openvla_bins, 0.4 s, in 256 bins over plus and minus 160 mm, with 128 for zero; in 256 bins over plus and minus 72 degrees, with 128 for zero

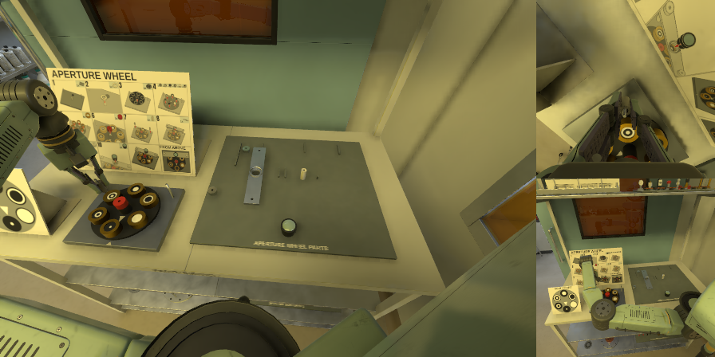R -469 11 601, 0 67 74, 66 -56 51, 13. Base. Camera 1310, 0 -67 -74

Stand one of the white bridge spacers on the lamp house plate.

128 133 133 128 128 128 15 128 128 128
